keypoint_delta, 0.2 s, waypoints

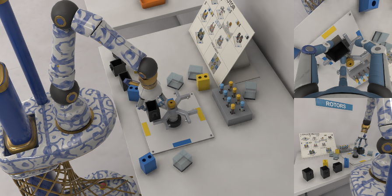R -128 1317 1205, -3 97 25, 77 -13 63, 56, tips 0 -36 147, 37 21 147, -25 15 147. Base. Camera 2358, -8 73 68, 99 11 0

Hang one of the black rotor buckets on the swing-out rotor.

R500505500511498509488502490t500507498i500501500m507490496
